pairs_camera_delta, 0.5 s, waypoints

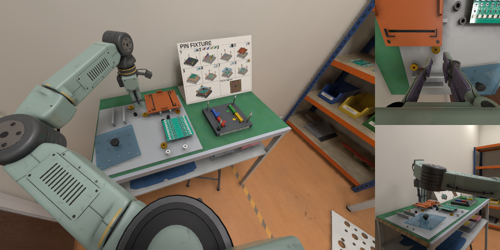R -222 -101 636, 1 67 74, 31 70 -64, 25. Base. Camera 503, 0 -67 -74

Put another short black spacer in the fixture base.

position x=-42 y=+20 z=+40 rotation rx=+0.0 ry=+0.7 rz=+1.6
